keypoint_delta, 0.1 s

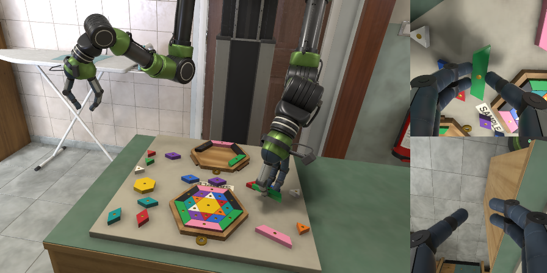R -363 328 833, 0 100 0, 100 0 8, 27, tips 0 -23 145, 12 22 147, -12 22 147. L 179 412 552, -2 100 -1, -67 -2 -74, 15, tips 0 17 145, 12 -16 147, -12 -16 147. Base. Camera 1307, 2 45 89, 100 -5 0

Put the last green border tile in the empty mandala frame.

R500500500500500501500500501t500501500i500500500m500501500 L451494570494498508479500481t500494498i500505498m500506498 B500500500
